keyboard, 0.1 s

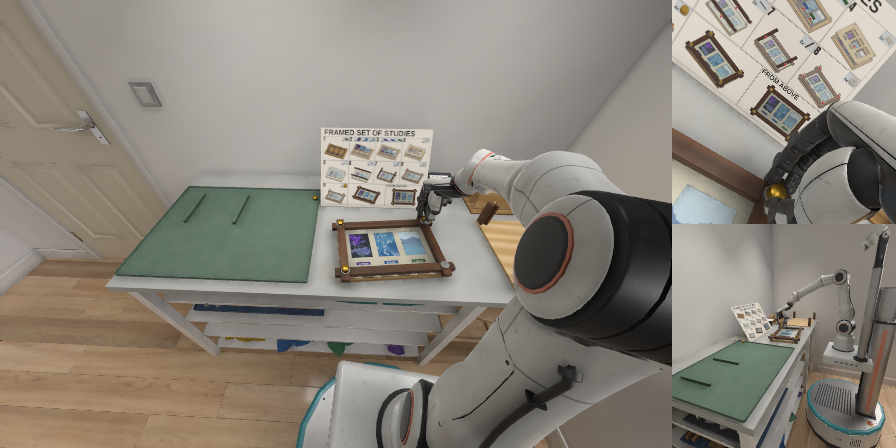R 315 539 576, -1 100 -1, -1 1 100, 12, tips 21 47 177, 34 81 178, 8 81 178, -14 60 80, -31 59 72. Base. Camera 609, 0 71 71, 100 0 0

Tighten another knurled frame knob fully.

> e4 x12
